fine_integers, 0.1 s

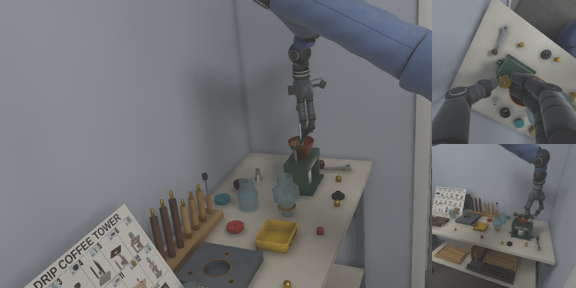R 372 -971 986, -1 0 -100, -11 99 0, 24, tips 0 -24 177, 15 23 178, -15 23 178. Base. Camera 506 687 1620, 11 -92 -37, -99 -6 -13
37245,-97099,98623,1680,-31284,14,2423,0,-2364,17703,1517,2284,17787,-1517,2335,17818,0,0,0

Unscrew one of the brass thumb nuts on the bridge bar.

37236,-97097,98642,1666,-31273,22,1856,0,-2284,17696,1517,1780,17788,-1517,1916,17829,1,9,0
